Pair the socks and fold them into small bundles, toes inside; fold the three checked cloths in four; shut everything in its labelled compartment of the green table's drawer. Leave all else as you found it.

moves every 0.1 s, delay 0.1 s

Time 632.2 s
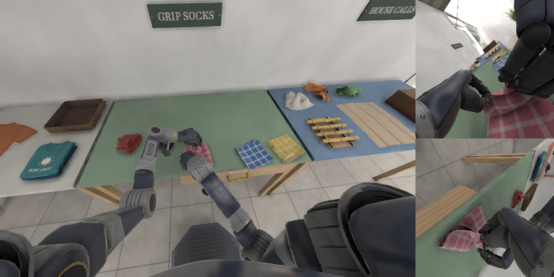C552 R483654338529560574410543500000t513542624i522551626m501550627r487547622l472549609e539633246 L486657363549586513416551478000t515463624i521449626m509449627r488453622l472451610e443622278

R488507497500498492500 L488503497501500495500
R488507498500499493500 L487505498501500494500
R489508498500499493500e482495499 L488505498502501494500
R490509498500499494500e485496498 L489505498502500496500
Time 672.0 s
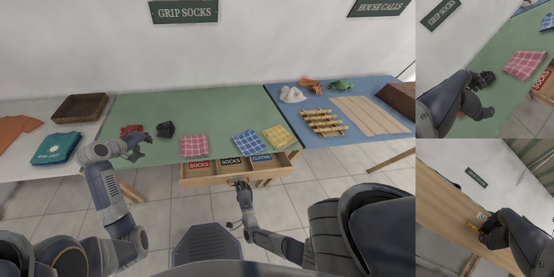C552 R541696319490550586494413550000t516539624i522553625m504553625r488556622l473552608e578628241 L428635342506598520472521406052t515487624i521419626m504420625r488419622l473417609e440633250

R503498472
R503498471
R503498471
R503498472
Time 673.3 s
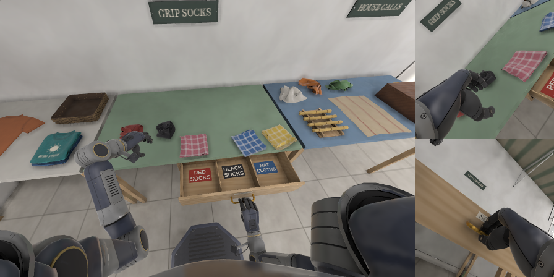C552 R543696297490550586494413550000t516539624i522553625m504553625r488556622l473552609e582625235 L428635342506598520472521406052t515487624i521419626m504420625r488419622l473417609e440633250

hold
hold
hold
R500498496
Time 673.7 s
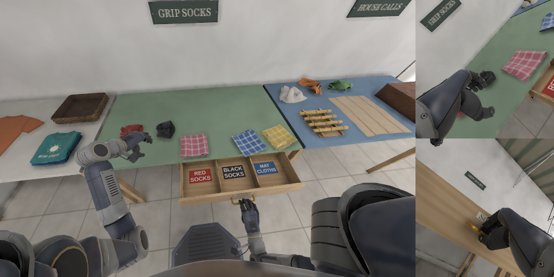C552 R544696296490550586494413550000t516539624i522553625m504553625r488556622l473552609e582625235 L428635342506598520472521406052t515487624i521419626m504420625r488419622l473417609e440633250

R500498495
R500498495t505531485l498498499
R500498495
R500498494
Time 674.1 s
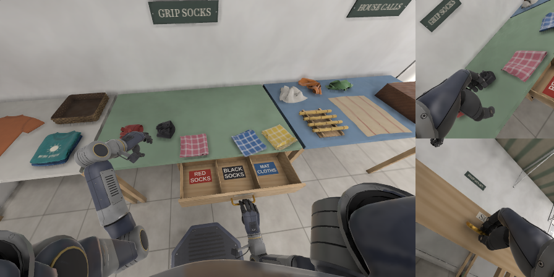C552 R544696295490550586494413550000t516539624i522553625m504553625r488556622l473552609e582625234 L428635342506598520472521406052t515487624i521419626m504420625r488419622l473417609e440633250

R500498495
hold
hold
R500498496
R500498495
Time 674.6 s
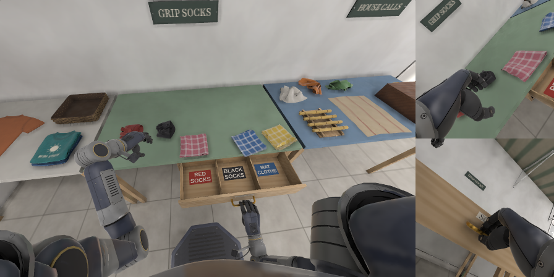C552 R544696294490550586493413550000t516538624i522552625m504553625r488555622l472552608e582625234 L428635342506598520472521406052t515487624i521419626m504420625r488419622l473417609e440633250

R500498494
R500498495l500497500
R500498495
R500498495
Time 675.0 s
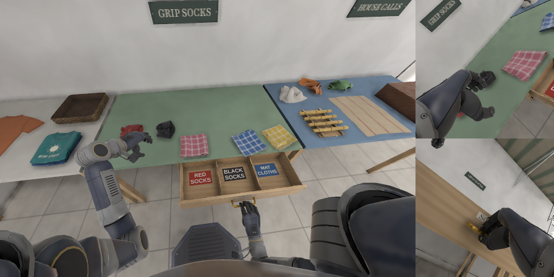C552 R544696293490550586493413550000t516538624i522552625m504553625r488555622l472552609e582625234 L428635342506598520472521406052t515487624i521419626m504420625r488419622l473417609e440633250

hold
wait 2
Rt503517494i498493497m500497499r500498499l500499500
Rt500499500i500499500m500499500r500499500l500501500
Rt500499500i500501500m500501500r500502500l500502500
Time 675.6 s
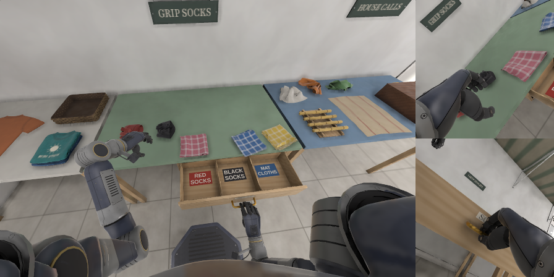C552 R544696292491550586493413549000t516537625i522553625m504553626r487556622l473551609e582625234 L428635342506598520472521406052t515487624i521419626m504420625r488419622l473417609e440633250

Rt500498500i501503500m500503500r500503500l500504500
Rt501498499i501504499m500504499r500505500l500504500
Rt500494499i500509500m500509499r500508500l500509500
Rt500487499i499514501m500514500r500509500l498516500
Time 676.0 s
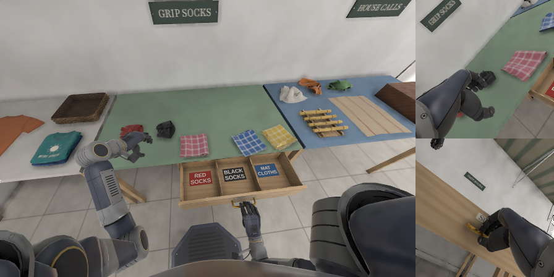C552 R544696292490550586494413549008t516533625i523556624m504556625r487560622l473556609e582625234 L428635342506598520472521406052t515487624i521419626m504420625r488419622l473417609e440633251

Rt499490500r500509500l499514500
R500500499t500495500r500506500l500510500
hold
Rm500501500
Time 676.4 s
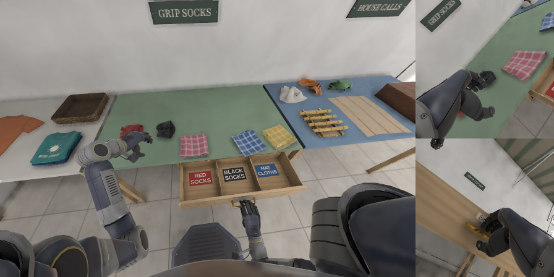C552 R544696292490550586494413550031t515523624i522569626m504569625r487570622l472571609e582625234 L428635342506598520472521406052t515487624i521419626m504420625r488419622l473417609e440633251

hold
Ri499500500
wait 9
R500500499
hold
R500500499
hold
hold
R501499495
R501499491
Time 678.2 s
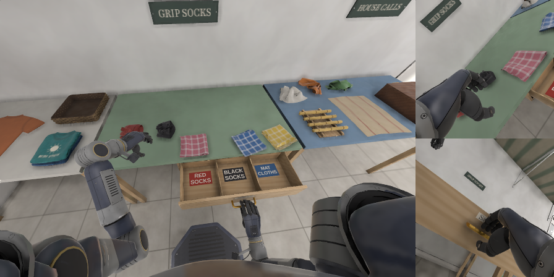C552 R544696292490550586494413550031t515523624i521570626m504570625r487570622l473572609e582625234 L428635342506598520472521406052t515487624i521419626m504420625r488419622l473417609e440633251

R502497488
R502494487
R501491489
R500489492498500500500
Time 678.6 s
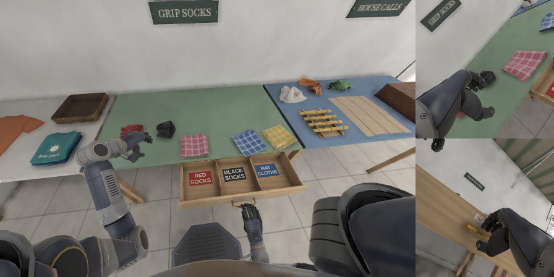C552 R545694287490550586494413550031t515523624i521570626m504570625r487570622l473572609e583624232 L428635342506598520472521406052t515487624i521419626m504420625r488419622l473417609e440633251

R499482495493499499500
R497474498488498498500
R495466500486497498500
R493461500486497498500e536462491
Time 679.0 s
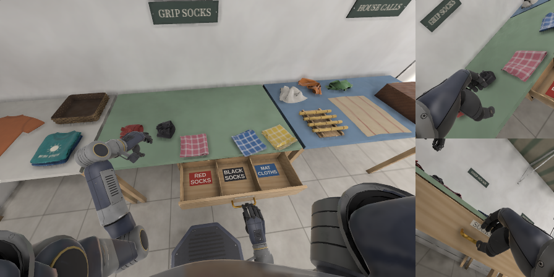C552 R544686285490562578491421561031t515523624i521570626m504570625r487570622l473572609e594616229 L428635343506598520472521406052t515487624i521419626m504420625r488419622l473417609e440633251

R493461501486498498500
R494464503486498498500
R494467510487498499500
R494470518488499499500
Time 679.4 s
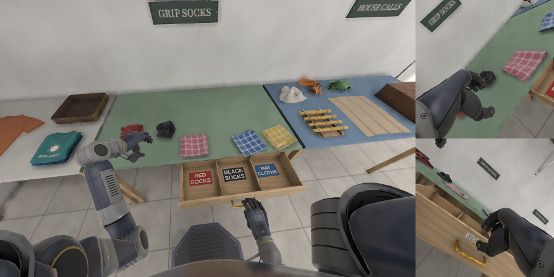C552 R541670286490578562487437577031t515523624i521570626m504570625r487570622l473572609e608599226 L428635343506598520472521406052t515487624i521419626m504420625r488419622l473417609e440633251

R494471528488499498500
R494472535488499497500
R494475538489499498500e502499503
R495478539490499498500e502507516
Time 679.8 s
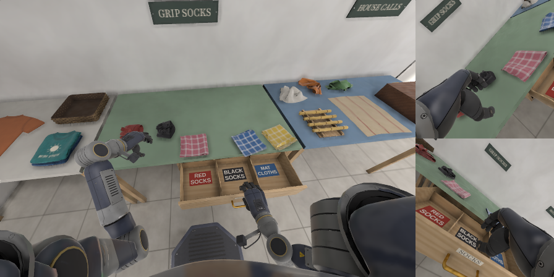C552 R539659299492589546484454587031t515523624i521570626m504570625r487570622l473572609e612591225 L428635342506598520472521406052t515487624i521419626m504420625r488419622l473417609e440633251

R495481536491499499500e504510526
R496485530493499499500e504508531
R498492518496500499500
R499497506
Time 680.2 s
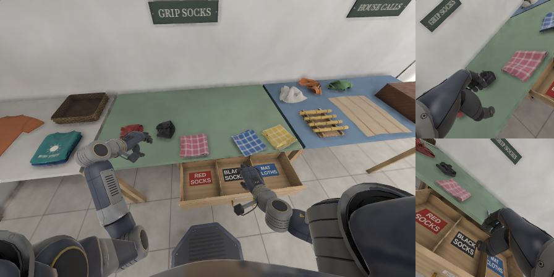C552 R537651313493594534481465592031t515523624i521570626m504570625r487570622l473572609e614594235 L428635342506598520472521406052t515487624i521419626m504420625r488419622l473417609e440633250

R500499499500500500500
hold
R500500499
R500501500
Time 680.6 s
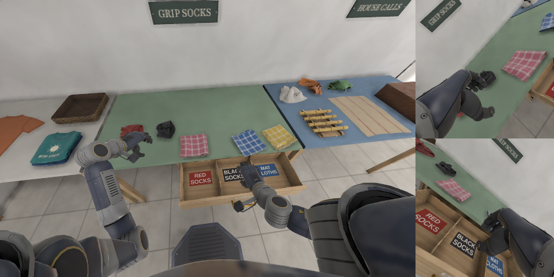C552 R537651314493594533481466592031t515523624i521570626m504570625r487570622l473572609e614594237 L428635342506598520472521406052t515487624i521419626m504420625r488419622l473417609e440633251

R500502499499501500500
R501503498499502500500e496505494
R502504497498503500500e493508489
R503506496497504500500e491509487
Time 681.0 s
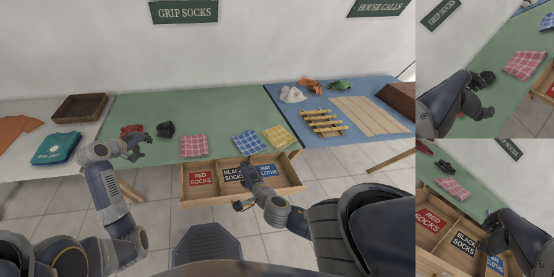C552 R537652313494594532483467593031t515523624i521570626m504570625r487570622l473572609e613595236 L428635342506598520472521406052t515487624i521419626m504420625r488419622l473417609e440633250

R502508495496505500500e489512486
R502510495495506500500e485514484
R501510496495506500500e482516482
R500511496495506501500e478517480
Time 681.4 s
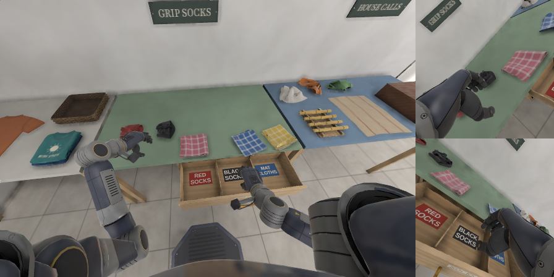C552 R538656312496596526491473596031t515523624i521570626m504570625r487570622l473572609e609601229 L428635342506598520472521406052t515487624i521419626m504420625r488419622l473417609e440633251

R498511497494507502500e475519480 L500500499
R496510499494507502500e471521482
R495509501494506502500e467521483
R494507504494506503500e464521485
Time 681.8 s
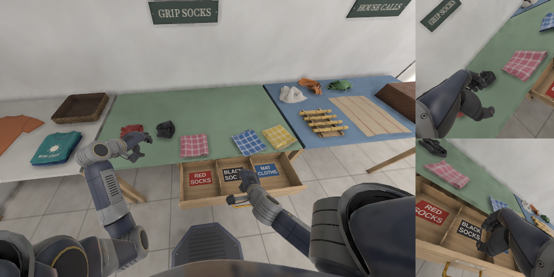C552 R537661311495598518501482598031t515523624i521570626m504570625r487570622l473572609e598609221 L428635342506598520472521406052t515487624i521419626m504420625r488419622l473417609e440633251

R493505507495505504500e461521489
R494503511496505504500e460521493
R497501514496505504500e459521498
R500500517496504503500e459519503
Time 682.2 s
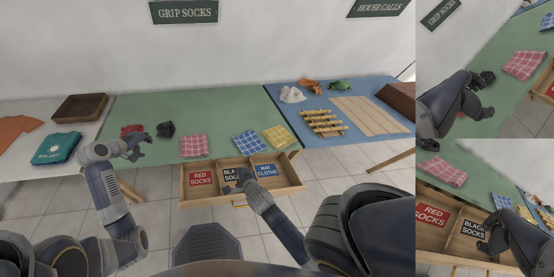C552 R535664315491599511510490599031t515523624i521570626m504570625r487570622l473572609e581618216 L428635342506598520472521406052t515487624i521419626m504420625r488419622l473417609e440633251

R503497520497503503500e460518508
R506495522497502503500e462516512
R511494523498501502500e464515516
R516492523e468513519
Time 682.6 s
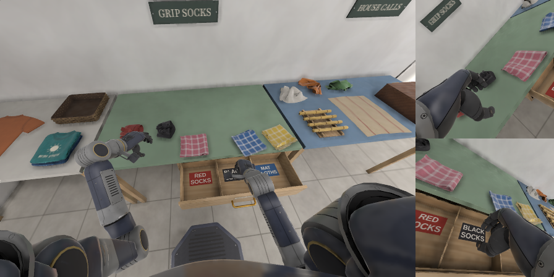C552 R536662324487599507515495599031t515523624i521570626m504570625r487570622l473572609e563626219 L428635342506598520472521406052t515487624i521419626m504420625r488419622l473417609e440633251

R521492521499500501500e473511522
R525491519499499500500e478509525
R529490518499498500500e483508526
R531489516501497499500e487507527
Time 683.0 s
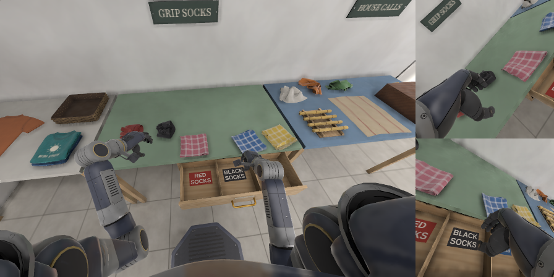C552 R546659333486599505514497599031t515523624i521570626m504570625r487570622l473572609e551631229 L428635342506598520472521406052t515487624i521419626m504420625r488419622l473417609e440633250

R533487515502497499500e491505526
R534486513502497498500e496504526
R534485510503496497500
R534485508503496497500
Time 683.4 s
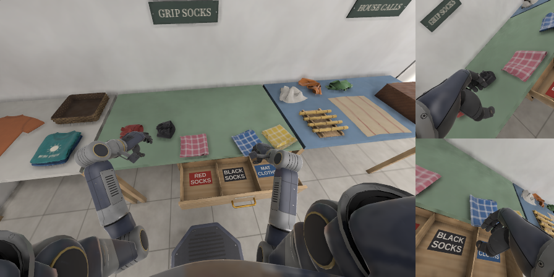C552 R561653340488599507509494599031t515523624i521570626m504570625r487570622l473572609e547633240 L428635342506598520472521406052t515487624i521419626m504420625r488419622l473417609e440633250

R534484506504496497500
R533485504504496496500
R531486501504496496500e509500516
R529486500504496496500e512500513
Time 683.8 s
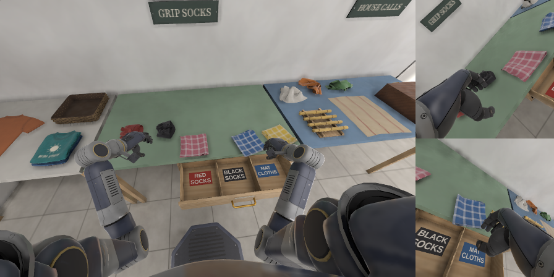C552 R575647343492599512502488599031t515523624i521570626m504570625r487570622l473572609e548634250 L428635342506598520472521406052t515487624i521419626m504420625r488419622l473417609e440633250

R526488498503497496500
R521490498502497497500
R518491498502498497500
R515492498502498497500
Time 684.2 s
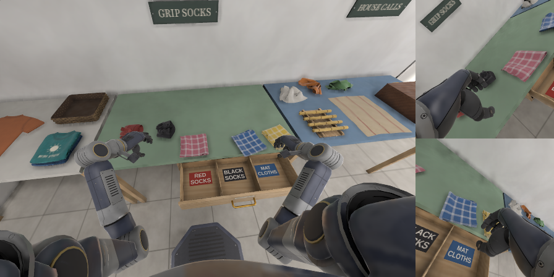C552 R586642343497599516496484599031t515523624i521570626m504570625r487570622l473572609e553634255 L428635342506598520472521406052t515487624i521419626m504420625r488419622l473417609e440633250

R510495497
R506497498501500499500
hold
R500499499
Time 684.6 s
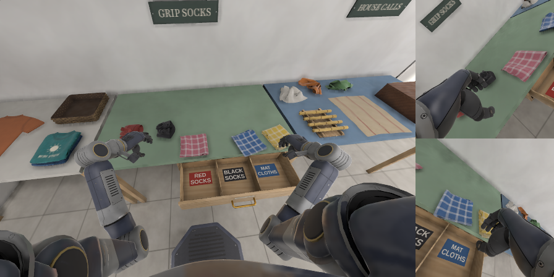C552 R590640342499598517494483598031t515523624i521570626m504570625r487570622l473572609e554634257 L428635342506598520472521406052t515487624i521419626m504420625r488419622l473417609e440633250

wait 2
B503500500
B513500500
B527500500
B536500500
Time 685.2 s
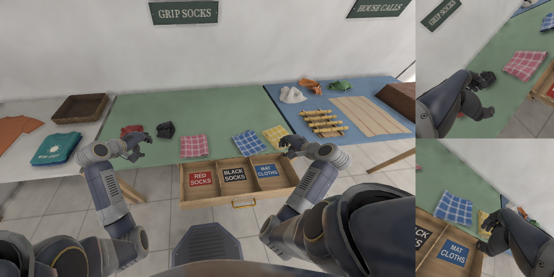C552 R590640343499598518494482598031t515523624i521570626m504570625r487570622l473572609e554634259 L428635343506598520472521406052t515487624i521419626m504420625r488419622l473417609e440633252

B537500500
B530500500
B516500500
hold
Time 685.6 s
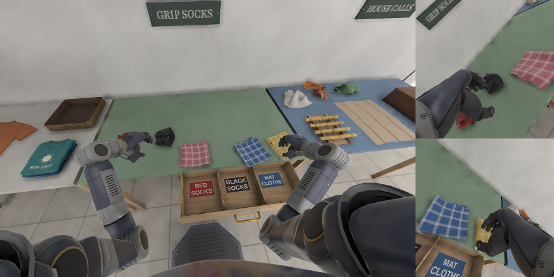C552 R590641341499599517494483598031t515523624i521570626m504570625r487570622l473572609e555633254 L428636342506598519472520406052t515487624i521419626m504420625r488419622l473417609e440633248

hold
hold
hold
hold
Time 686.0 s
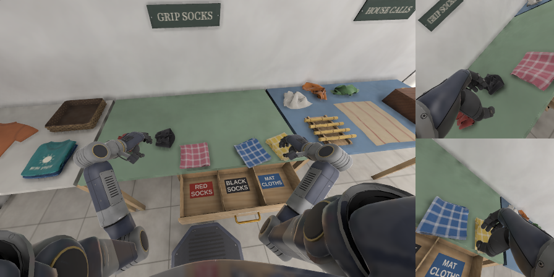C552 R590640342499598518494482598031t515523624i521570626m504570625r487570622l473572609e554634258 L428634342506598521472521406052t515487624i521419626m504420625r488419622l473417609e440633252

hold
hold
hold
hold
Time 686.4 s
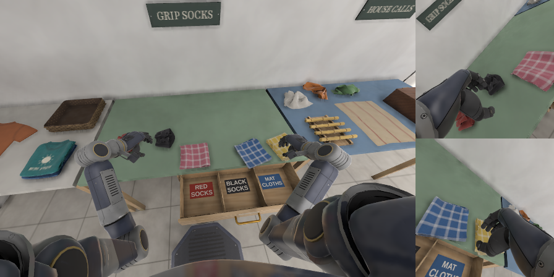C552 R590640342499599517494483598031t515523624i521570626m504570625r487570622l473572609e554634256 L428635342506598520472521406052t515487624i521419626m504420625r488419622l473417609e440633250

hold
Lt500503501i500496499m500498500
Lt500516500i500481496m500488499r500495500l500498500
Lt499532495i500469492m500474496r500482498l499488497
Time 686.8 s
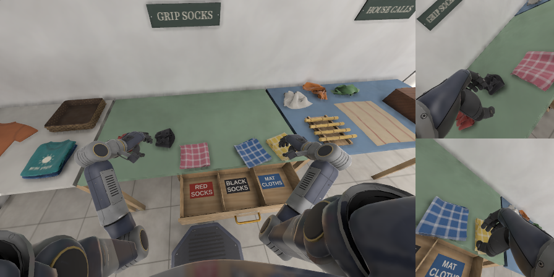C552 R590640342499598517494483598031t515523624i521570626m504570625r487570622l473572609e554634257 L428635342506598520472521406054t515488624i521419625m504420625r488419622l473417609e440633250

Lt500540486i500462487m500459488r500463490l498474490
Lt501532484i500469485m500463485r500462486l497466480
Lt499518487m500477487r500473488l498473480
Lt500507494r500487493l499485486
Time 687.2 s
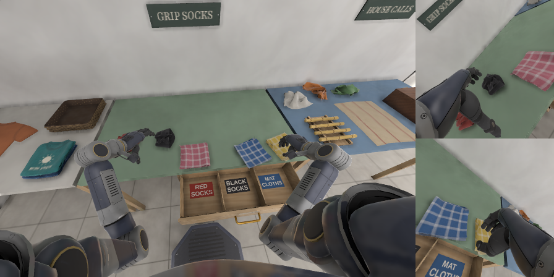C552 R590640342499598517494483598031t515523624i521570626m504570625r487570622l473572609e554634257 L428635342506598520472521406096t515529614i521377613m504379615r488385614l470391599e440633250

Lt500503496r500493495l500494493
Lt501501498m500499499l500497496
L501500505499498500500
L502501514498496500500
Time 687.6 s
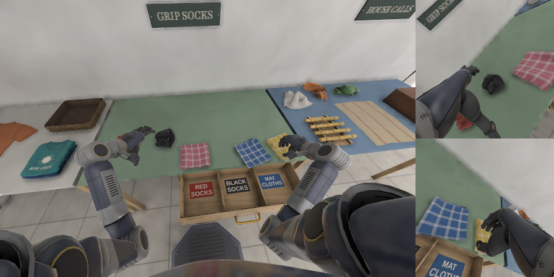C552 R590640342499598517494483598031t515523624i521570626m504570625r487570622l473572609e554634257 L428635342506598520472521406096t515536606i521370607m504370608r488370605l470376585e440633250

L504503523497494501500
L504505530496492501500
L505508533496491501500
L504510534496490501500
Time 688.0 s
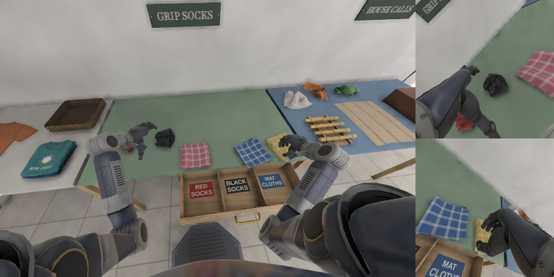C552 R590640342499598517494483598031t515523624i521570626m504570625r487570622l473572609e554634257 L429637352504599515480516403096t515536606i521370607m504370608r488369604l469375583e438631257

L504512533496489501500
L504513532496490501500
L503515531496491500500
L502517529496491500500
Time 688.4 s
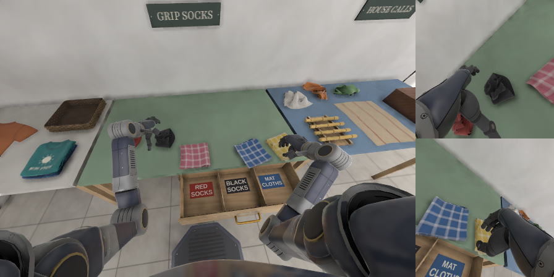C552 R590640342499598517494483598031t515523624i521570626m504570625r487570622l473572609e554634257 L431642366501600508495508400096t515536606i521370607m504370608r488369604l469375583e437627268

L502520527497492500500
L502523526497493500500
L501521521498495500500
L500517515499496500500
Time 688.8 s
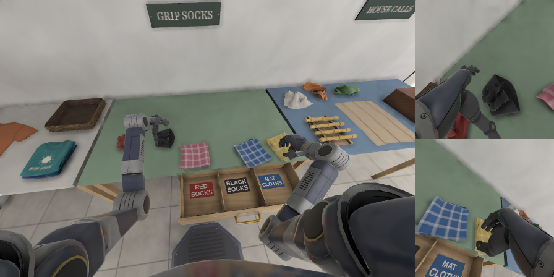C552 R590640342499598517494483598031t515523624i521570626m504570625r487570622l473572609e554634256 L432651379500600502507502400096t515536606i521370607m504370608r488369604l469375583e438622278

L500510507499497500500
L500503502
hold
hold
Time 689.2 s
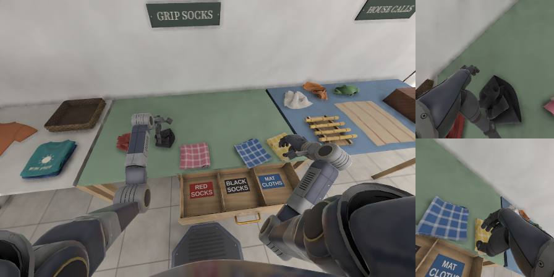C552 R590640342499598517494483598031t515523624i521570626m504570625r487570622l473572609e554634256 L432656383500600499511499401096t515536606i521370607m504370608r488369604l469375583e438620281

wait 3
L499500499
hold
hold
L500505499
L500511499
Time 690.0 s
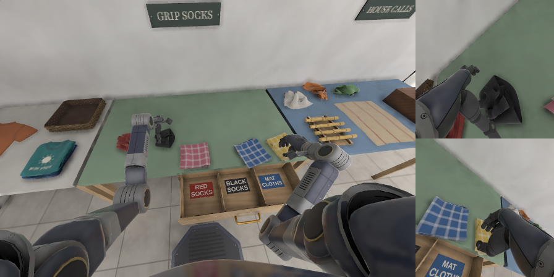C552 R590640342499598517494483598031t515523624i521570626m504570625r487570622l473572609e554634256 L432656383500600500511500401096t515536606i521370607m504370608r488369604l469375583e438620281

L500517499
L500519499
L500519499
L500517499
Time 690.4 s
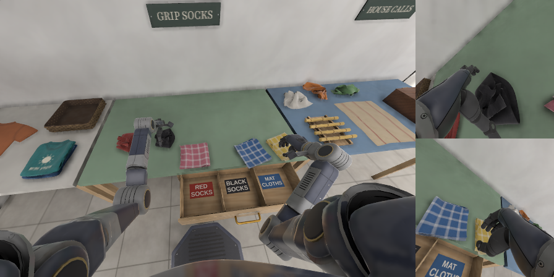C552 R590640342499598517494483598031t515523624i521570626m504570625r487570622l473572609e554634256 L432663383500600500511500401096t515536606i521370607m504370608r488369604l469375583e438621280

L500515499
L500513499
L500511498
L500509499
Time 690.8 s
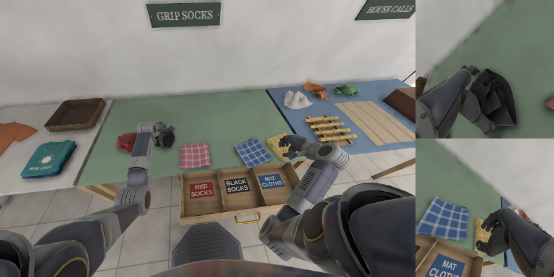C552 R590640342499598517494483598031t515523624i521570626m504570625r487570622l473572609e554634256 L432670383500600500511500401096t515536606i521370607m504370608r488369604l469375583e439621280

L500506499
L500502499
L500501499
hold
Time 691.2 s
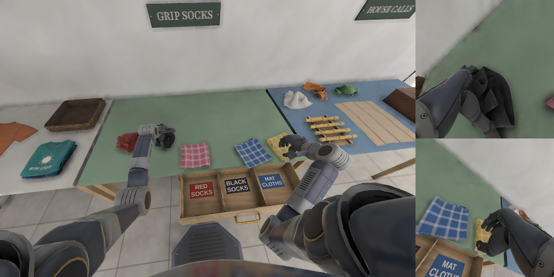C552 R590640342499598517494483598031t515523624i521570626m504570625r487570622l473572609e554634256 L432673383500600500511500401096t515536606i521370607m504370608r488369604l469375583e439621280

hold
hold
L499498499t500496504i500506505m500505505r500505505l501504505
L499497499t500489509i500511509m500511509r500511509l502509510
L500496498t500496504i500502501m500501500r500506505l501504505
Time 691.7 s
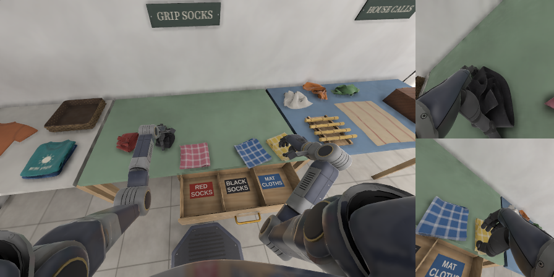C552 R590640342499598517494483598031t515523624i521570626m504570625r487570622l473572609e554634256 L432673383500600500511500401096t515534608i521373610m504372611r488372607l470377586e439621280

L500496499t500501500i500502502m500502502
L500497499t500500501i500503502m500504503r500502502l501502502
L500496499t500498502m500504504
Lt500496503i500504503m500504503
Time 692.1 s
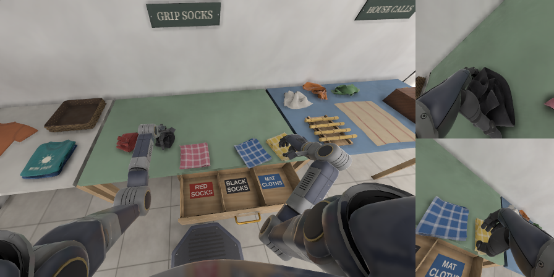C552 R590640342499598517494483598031t515523624i521570626m504570625r487570622l473572609e554634256 L432672383500600500511500401096t515530613i521379614m504378615r488378612l471382591e439621280

Lt500496502
Lt500499500m500501500r500505504l500504504
Lt500494503i500504502m500503501r500506504l500505504
Lt500497502i500504503m500504503r500504502l500503502
L499498499501500500500t500489506i500512507m500511507r500509505l500508506
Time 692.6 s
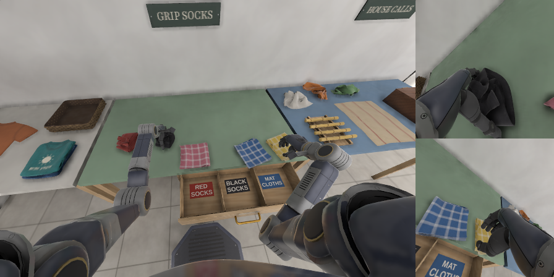C552 R590640342499598517494483598031t515523624i521570626m504570625r487570622l473572609e554634256 L432672383500600500511500401096t515526615i521382617m504381617r488383616l472387596e439621280

L499496499t500490506i500511507m500511507r500512505l500511507
L500497498501500500500t500491505i500513506m500512505r500512504l500510507
L500498498501500500500t500494503i500512503m500512503r500511501l501509505
L500498499t500490502i500510501m500512501r500512500
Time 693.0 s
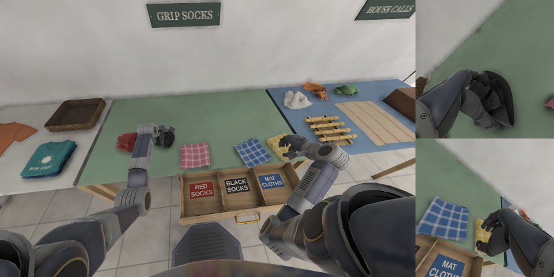C552 R590640342499598517494483598031t515523624i521570626m504570625r487570622l473572609e554634256 L432671383500600501511501401096t515515622i521394624m504391624r488396621l472398603e439622279

Lt500488502i500512500m500511501r500512500l500506503
Li500504500m500512500r500505500l500507503
L500499499t500493500i500505500m500505500r500503500l500502501
Lt500494500m500505500l500503501
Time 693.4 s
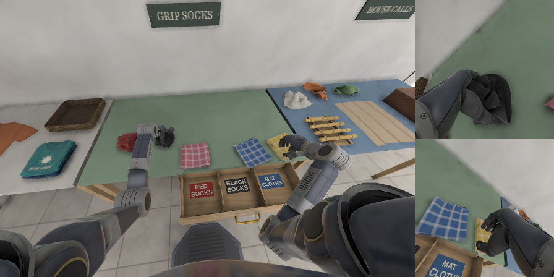C552 R590640342499598517494483598031t515523624i521570626m504570625r487570622l473572609e554634256 L432670384500600502511502401082t515504624i521408625m504405625r488409621l472405607e439622279

L500499499t500494500
Lt500494501i500502500m500503500r500506500l500506502
Lt500488501i500505500m500504500r500506500l500506501
L499499499t500485500i500508500m500505499r500506500
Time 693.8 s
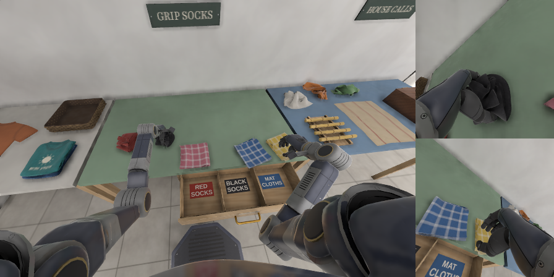C552 R590640342499598517494483598031t515523624i521570626m504570625r487570622l473572609e554634256 L432670383500600501511501401073t515498624i520410625m504410625r488411621l472409609e439622279

Lt500488500i500506500m500504500l500503500
Lt500494500i500504500m500504500r500505500l500504500
Li500504500m500505500r500507500l500506500
Ll500506500
